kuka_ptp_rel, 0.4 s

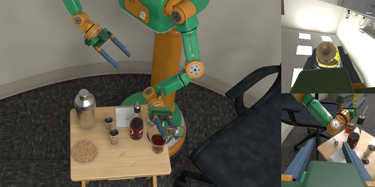R joints 106 31 -142 119 -137 -20 -146, 264 58 894, -15 88 -46, 99 13 -7, 62. L joints 5 34 -42 79 -66 -95 -44, 369 416 849, 48 86 17, -80 50 -33, 39. Torso joints 748. Camera 1140 958 2267, -46 -42 -78, -70 71 3

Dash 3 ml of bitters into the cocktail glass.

R: GRIP(62.8)
L: PTP_REL {A1 -4.17, A2 4.89, A3 5.73, A4 12.64, A5 11.60, A6 4.75, A7 -1.34}
L: GRIP(0.0)
